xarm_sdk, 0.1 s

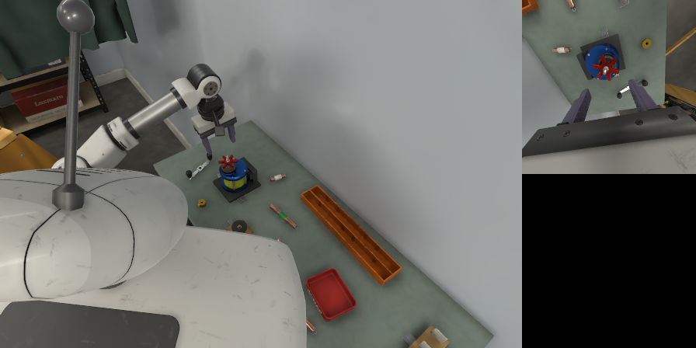R 710 18 188, 11 -5 -99, -62 78 -11, 68. Camera 28 -186 826, 67 8 -74, 11 -99 -1
arm.set_servo_cartesian([710.0, 18.1, 187.6, -173.9, 3.0, -141.3])
arm.set_gripper_position(527)

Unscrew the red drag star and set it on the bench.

arm.set_servo_cartesian([704.1, 6.5, 184.6, -177.8, 2.2, -156.5])
